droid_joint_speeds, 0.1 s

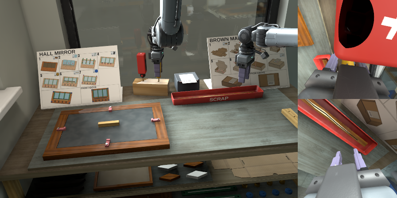R joints -17 6 -15 104 -13 -86 -11, 305 -158 132, 0 0 -100, 65 -76 0, 40. L joints 19 -2 -4 62 5 -81 68, 531 206 123, 0 0 -100, 92 -38 0, 52. Torso joints 786. Base. Camera -776 469 671, 87 -13 -47, -18 -98 -6

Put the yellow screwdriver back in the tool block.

[0.00, 0.00, 0.00, 0.00, 0.00, 0.00, 0.00, 0.58, 0.00, 0.00, 0.00, 0.00, 0.00, 0.00, 0.00, 0.45, 0.000, 0.000, 0.000, 0.00]
